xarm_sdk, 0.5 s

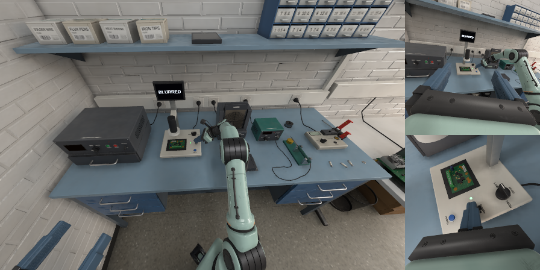R 439 -483 56, 64 37 -67, 50 -87 0, 0. L 235 68 354, 49 -87 -7, -87 -49 -1, 94. Camera 10 -61 703, 47 -53 -71, -75 -66 0
right.set_servo_cartesian([438.7, -483.4, 56.2, -179.9, -47.8, 30.0])
right.set_gripper_position(0)
left.set_servo_cartesian([235.1, 67.9, 354.3, -172.5, -85.9, -68.0])
left.set_gripper_position(850)

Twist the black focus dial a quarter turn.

right.set_servo_cartesian([492.3, -518.5, 82.3, -190.6, -33.6, 34.5])
right.set_gripper_position(326)
left.set_servo_cartesian([234.8, 68.2, 354.3, -172.3, -86.0, -68.3])
